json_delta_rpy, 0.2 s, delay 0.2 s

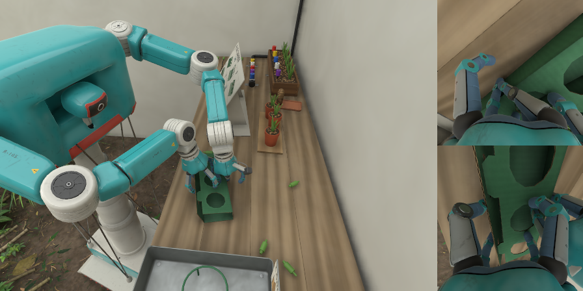R 460 61 49, 23 13 -96, 95 -26 19, 80, tips 0 -46 123, 47 0 123, 0 47 123, -47 0 123. L 531 104 23, 11 5 -99, 50 -87 1, 0, tips 0 -20 113, 40 0 123, 0 -26 132, -17 0 130. Camera 728 -400 656, -32 69 -65, 91 41 -1

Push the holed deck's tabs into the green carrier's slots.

{"right": {"position": {"x": -5.8, "y": -3.7, "z": -1.3}, "rotation": {"roll": 1.6, "pitch": -2.5, "yaw": 0.1}, "grip": 0.58, "ring": {"ring_x": -2.2, "ring_y": 0.0, "ring_z": 0.0}}, "left": {"ring": {"ring_x": -1.2, "ring_y": 0.0, "ring_z": 0.0}}}
